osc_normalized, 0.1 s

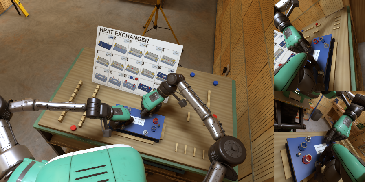R 498 -53 72, 0 0 -100, -62 78 0, 2, tips 17 34 107, 18 60 108, 6 43 74, -10 40 66, -21 39 60. L 405 52 70, 0 0 -100, -62 79 0, 7, tips 17 -31 106, 18 -61 109, 7 -45 63, -10 -43 56, -22 -42 51. Base. Camera 14 -89 907, 58 13 -81, 26 -96 4

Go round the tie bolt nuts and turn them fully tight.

[0.000, 0.000, 0.000, 0.000, 0.001, -0.054, 1.00, 0.003, 0.045, -0.026, 0.010, -0.042, -0.028, 0.003, -0.001, -0.010, 0.000, 0.000, -0.010, -0.001, 0.000, -0.006, 0.000, 0.000, 0.000, 0.000, 0.000, 0.000, 0.78, 0.000, 0.000, 0.000, 0.000, 0.000, 0.000, 0.000, 0.004, 0.014, 0.000, 0.005, 0.011, 0.003, 0.004, 0.016, 0.000, 0.000, 0.000]
